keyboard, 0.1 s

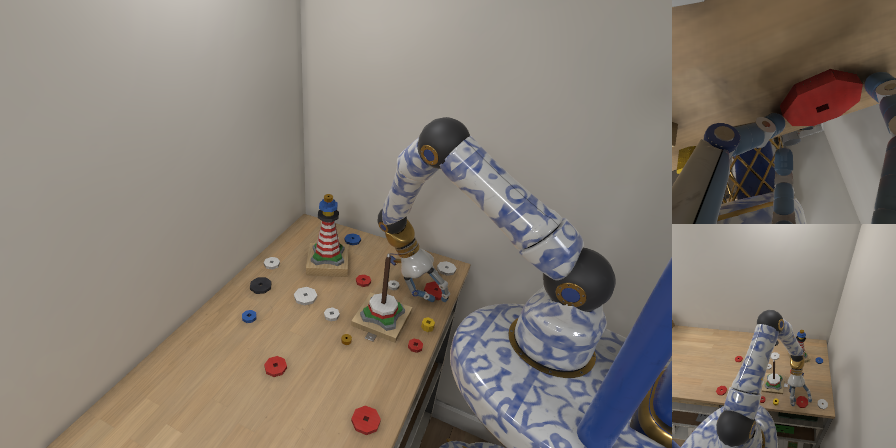R 278 825 892, 50 84 -20, 85 -44 28, 64, tips 0 -8 147, 69 40 146, -29 17 147. Base. Camera 843, 1 56 83, 100 -2 0

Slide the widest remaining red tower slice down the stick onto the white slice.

> x3
